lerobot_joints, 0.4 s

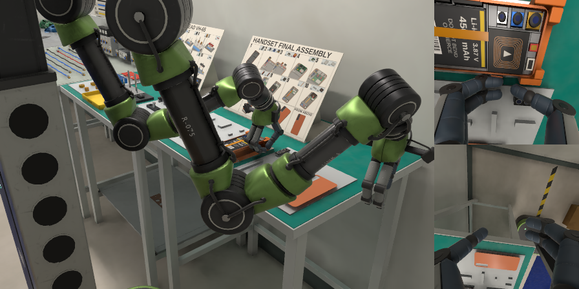R joints 44 14 122 35 -108 141, 432 -474 93, 0 0 -100, -97 -26 0, 60, tips 0 -39 137, 12 38 138, -12 37 139. L joints -39 15 105 -24 -87 -147, 501 -65 14, 0 0 -100, 100 0 0, 11, tips 0 14 129, 12 -14 130, -12 -13 131. Torso joints 515. Base. Camera -229 -817 527, 54 73 -43, 80 -60 -2
{"right_j1.pos": 43.7, "right_j2.pos": 13.6, "right_j3.pos": 122.3, "right_j4.pos": 35.4, "right_j5.pos": -108.5, "right_j6.pos": 141.0, "right_grip.pos": 47, "right_thumb_x.pos": 0.0, "right_thumb_y.pos": -39.0, "right_thumb_z.pos": 137.2, "right_index_x.pos": 11.5, "right_index_y.pos": 38.2, "right_index_z.pos": 138.3, "right_middle_x.pos": -11.5, "right_middle_y.pos": 37.5, "right_middle_z.pos": 138.7, "left_j1.pos": -39.3, "left_j2.pos": 15.0, "left_j3.pos": 104.8, "left_j4.pos": -24.2, "left_j5.pos": -87.0, "left_j6.pos": -146.6, "left_grip.pos": 9, "left_thumb_x.pos": 0.0, "left_thumb_y.pos": 14.4, "left_thumb_z.pos": 129.4, "left_index_x.pos": 11.5, "left_index_y.pos": -13.7, "left_index_z.pos": 130.3, "left_middle_x.pos": -11.5, "left_middle_y.pos": -13.5, "left_middle_z.pos": 130.6, "t1.pos": 515.0, "forward.pos": 0.0, "left.pos": 0.0, "turn_left.pos": 0.0}

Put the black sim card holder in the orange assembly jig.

{"right_j1.pos": 43.7, "right_j2.pos": 13.6, "right_j3.pos": 122.3, "right_j4.pos": 35.4, "right_j5.pos": -108.5, "right_j6.pos": 141.0, "right_grip.pos": 48, "right_thumb_x.pos": 0.0, "right_thumb_y.pos": -39.3, "right_thumb_z.pos": 137.3, "right_index_x.pos": 11.5, "right_index_y.pos": 38.3, "right_index_z.pos": 138.2, "right_middle_x.pos": -11.5, "right_middle_y.pos": 37.6, "right_middle_z.pos": 138.6, "left_j1.pos": -38.4, "left_j2.pos": 17.4, "left_j3.pos": 102.7, "left_j4.pos": -23.7, "left_j5.pos": -87.0, "left_j6.pos": -147.3, "left_grip.pos": 27, "left_thumb_x.pos": 0.0, "left_thumb_y.pos": 25.6, "left_thumb_z.pos": 129.4, "left_index_x.pos": 11.5, "left_index_y.pos": -24.8, "left_index_z.pos": 130.3, "left_middle_x.pos": -11.5, "left_middle_y.pos": -24.6, "left_middle_z.pos": 130.6, "t1.pos": 515.0, "forward.pos": 0.1, "left.pos": 0.0, "turn_left.pos": 0.0}
